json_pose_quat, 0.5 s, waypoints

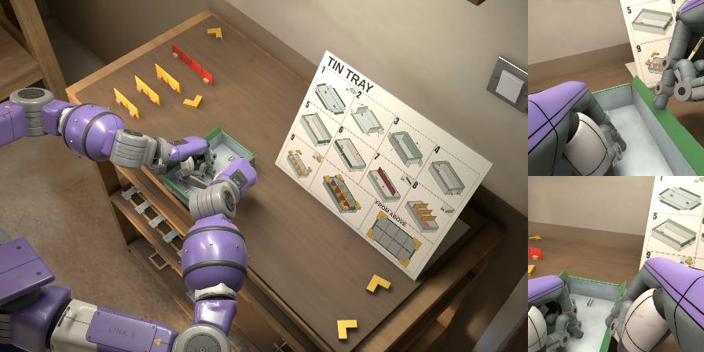R 575 -117 79, 11 53 -84, 99 1 13, 0, tips 21 44 80, 18 47 124, 6 44 74, -10 40 66. L 577 -56 28, 22 -38 -90, -97 -12 -19, 0, tips 21 -44 80, 18 -47 124, 6 -44 74, -10 -40 66. Base. Camera 96 -785 1184, 39 45 -80, 74 -67 -1
{"right": {"position": [0.575, -0.117, 0.079], "rotation": [0.152, -0.662, -0.694, -0.239], "gripper": 0.000, "thumb": [0.021, 0.044, 0.080], "index": [0.018, 0.047, 0.124], "middle": [0.006, 0.044, 0.074], "ring": [-0.010, 0.040, 0.066]}, "left": {"position": [0.577, -0.056, 0.028], "rotation": [0.068, 0.717, -0.658, 0.217], "gripper": 0.000, "thumb": [0.021, -0.044, 0.080], "index": [0.018, -0.047, 0.124], "middle": [0.006, -0.044, 0.074], "ring": [-0.010, -0.040, 0.066]}, "base": [0.000, 0.000, 0.000]}

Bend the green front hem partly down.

{"right": {"position": [0.581, -0.126, 0.062], "rotation": [0.144, -0.672, -0.690, -0.227], "thumb": [0.022, 0.044, 0.081], "index": [0.017, 0.049, 0.125], "middle": [0.006, 0.043, 0.074]}, "left": {"position": [0.576, -0.055, 0.006], "rotation": [0.071, 0.722, -0.659, 0.198], "thumb": [0.021, -0.045, 0.080], "index": [0.016, -0.051, 0.125], "middle": [0.006, -0.044, 0.075]}, "base": [0.000, -0.001, -0.002]}
